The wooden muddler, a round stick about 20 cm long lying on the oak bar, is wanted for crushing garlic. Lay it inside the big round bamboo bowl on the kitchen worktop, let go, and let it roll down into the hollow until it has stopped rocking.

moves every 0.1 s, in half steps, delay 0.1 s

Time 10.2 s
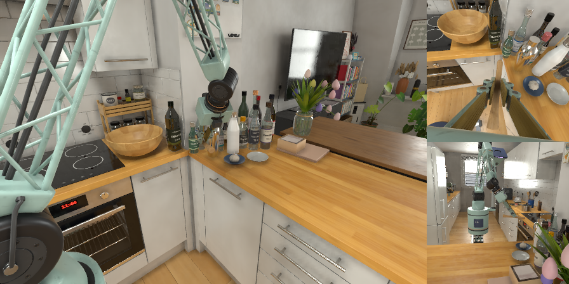C523 R483591478476580555592501539017e461428377

R402490566
R405490566504494502500
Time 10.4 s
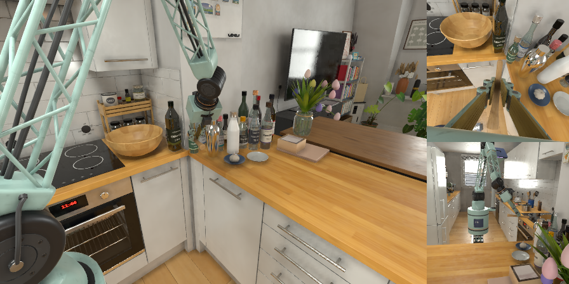C523 R472590484475579555591501540017e456428380

R403492568506494501500
R403492568
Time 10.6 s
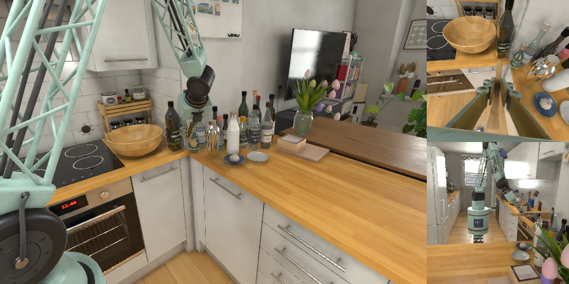C523 R462590491474579555591501542017e451428383

R403492568507496503500
R403492568507494503500
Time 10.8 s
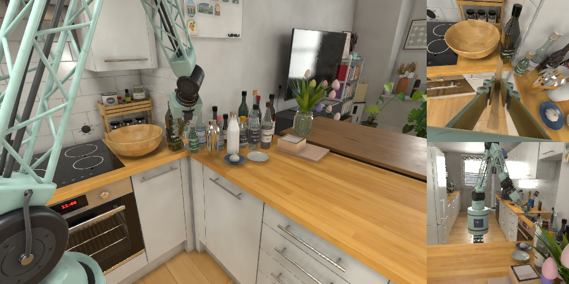C523 R452589498473578556590500543017e445428386

R406494571
R404496572506496501500
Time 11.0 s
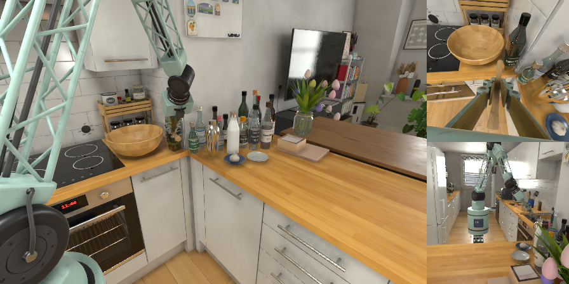C523 R442588505472578556589500545017e441429390

R406496571507496503500
R406498571507496503500
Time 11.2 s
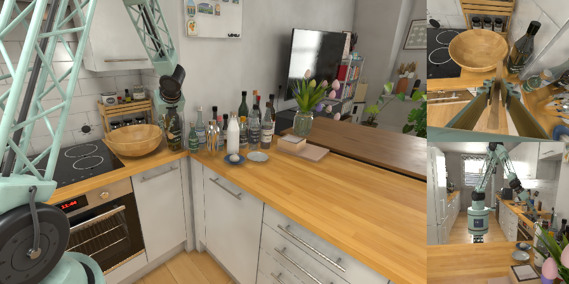C523 R432588512471577557589499546017e436430394

R407500572507496503500
R405504574507496503500
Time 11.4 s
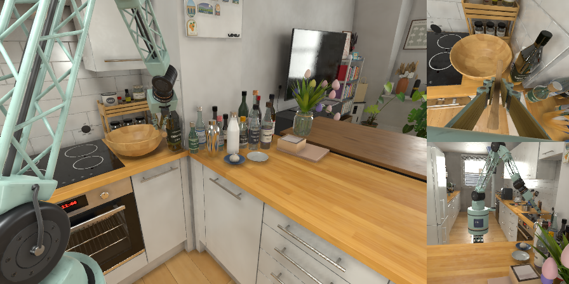C523 R422588519470576557588499547017e431432398

R408506574508496501500
R416506568508498501500
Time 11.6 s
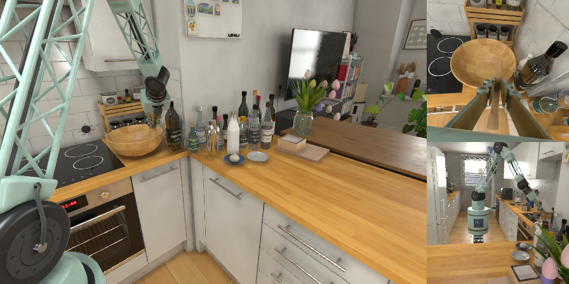C523 R412589527469575558587499549017e426435403

R427508563507498503500
R443508551
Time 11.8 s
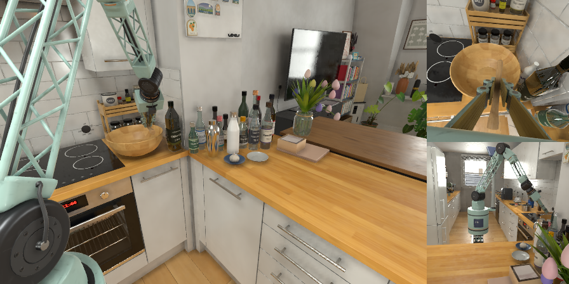C523 R404590533469574559587498549017e422437407

R460508537504498502500
R480504520
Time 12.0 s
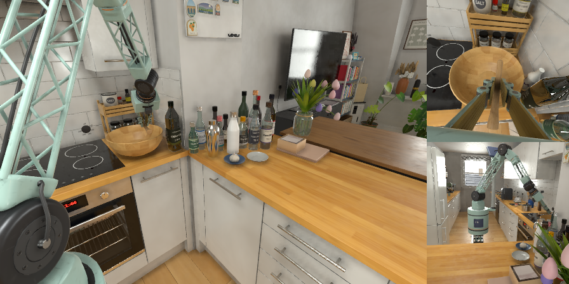C523 R399591537468574559587498550017e420439410

R496500508
hold
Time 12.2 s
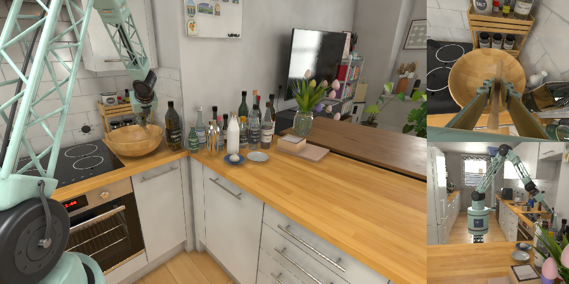C523 R398591538468573560587498550017e419439411

hold
hold
